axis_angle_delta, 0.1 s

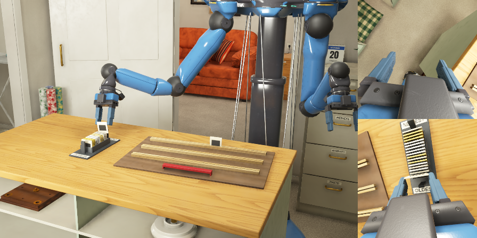R 512 -613 95, 44 7 -89, -10 -99 -13, 49. L 411 344 147, 45 17 -88, 36 -93 0, 94. Base. Camera 1997 205 629, -91 -30 -30, -31 95 1

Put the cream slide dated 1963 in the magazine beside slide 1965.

right position: 0.0 -0.5 -1.5; rotation: -0.88 -0.26 -0.40 0.1; gripper: 4.4
left position: 0.0 0.0 0.0
base: 0.0 0.0 0.0
